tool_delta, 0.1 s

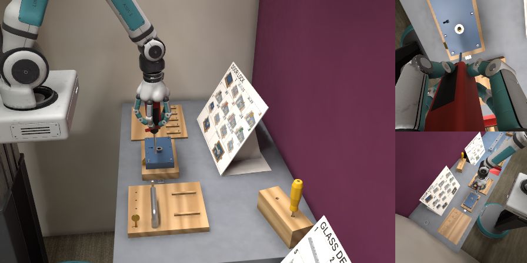R -130 671 1195, 0 100 2, 44 1 -90, 39, tips 0 -29 146, 24 -7 145, 13 23 145, -16 22 146, -27 -9 146. Base. Camera 1713, 1 51 86, 100 -2 0

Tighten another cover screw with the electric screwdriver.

R478492510500499508486t500527485i466510476m484470478r521472477l534511477 B500500500
